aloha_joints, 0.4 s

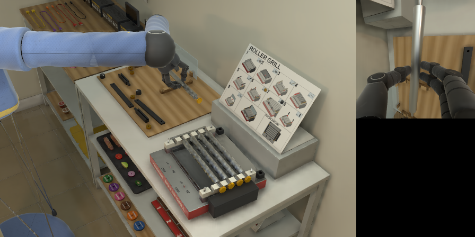R joints 92 43 -108 102 -62 -26 -26, 878 -258 1059, 44 -6 -90, -89 13 -44, 18, tips 0 -21 176, 15 20 177, -15 19 178. Torso joints 904. Base. Camera -150 -1535 2160, 48 61 -63, 78 -62 0
[1.606, 0.743, -1.881, 1.778, -1.083, -0.456, -0.450, 0.12, 0.000, -0.021, 0.176, 0.015, 0.020, 0.177, -0.015, 0.019, 0.178, 0.904, 0.000, 0.000, 0.000]

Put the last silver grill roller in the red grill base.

[1.621, 0.961, -1.903, 1.933, -1.053, -0.493, -0.527, 0.02, 0.000, 0.002, 0.166, 0.015, 0.002, 0.171, -0.015, 0.002, 0.171, 0.907, 0.000, 0.000, 0.000]
